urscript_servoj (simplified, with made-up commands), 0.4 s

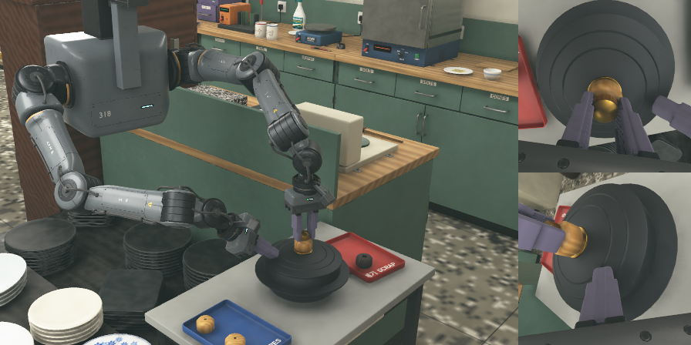R joints 49 5 -39 60 -58 -21 -103, 635 98 125, 28 72 -63, 50 -67 -55, 0. L joints 100 4 -133 43 -66 37 -64, 665 178 166, 0 0 -100, -28 -96 0, 28. Torso joints 406. Base. Camera 1699 -789 921, -72 57 -39, 62 79 1
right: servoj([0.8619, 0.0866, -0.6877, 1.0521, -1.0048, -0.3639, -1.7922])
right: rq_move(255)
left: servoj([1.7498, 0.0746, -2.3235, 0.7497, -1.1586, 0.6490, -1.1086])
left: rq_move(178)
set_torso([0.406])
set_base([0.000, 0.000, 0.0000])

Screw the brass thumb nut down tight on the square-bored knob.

right: servoj([0.8579, 0.0841, -0.6952, 1.0430, -0.9966, -0.3703, -1.7982])
right: rq_move(252)
left: servoj([1.7515, 0.0692, -2.3355, 0.7467, -1.1625, 0.6635, -1.9935])
left: rq_move(255)
set_base([0.000, 0.000, 0.0001])
